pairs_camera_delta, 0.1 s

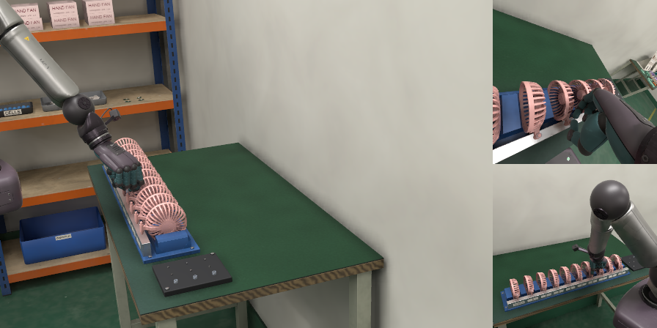R -295 72 1540, 2 93 36, 89 14 -43, 0, tips 17 36 106, 19 53 108, 7 44 67, -10 42 59, -21 41 54. Base. Camera 1408, -5 -94 -32

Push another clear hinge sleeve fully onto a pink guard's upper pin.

position x=-1 y=+5 z=+2 rotation rx=+0.0 ry=+0.0 rz=+0.1 thumb thumb_x=+0 thumb_y=+3 thumb_z=-2 index index_x=+0 index_y=-2 index_z=-2 middle middle_x=+0 middle_y=+0 middle_z=+0 ring ring_x=+0 ring_y=+0 ring_z=+0 little little_x=+0 little_y=+0 little_z=+0
